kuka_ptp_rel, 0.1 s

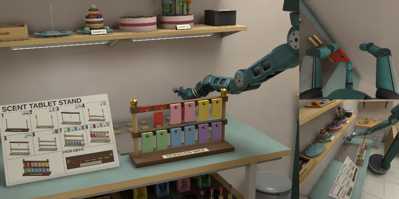R joints -15 49 33 42 -48 27, 777 230 98, 88 14 -45, 36 -82 45, 64, tips 0 -41 153, 34 20 152, -35 20 153. Torso joints 643. Base. Camera -1040 785 667, 94 -20 -28, -21 -98 -3

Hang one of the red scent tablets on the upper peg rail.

PTP_REL {A1 0.09, A2 0.14, A3 -0.74, A4 0.50, A5 0.36, A6 -0.71}
GRIP(55.7)
SET_thumb({thumb_x 0.0, thumb_y 3.0, thumb_z 0.0})
SET_index({index_x -3.7, index_y -1.6, index_z 0.5})
SET_middle({middle_x 3.0, middle_y -2.0, middle_z 0.0})
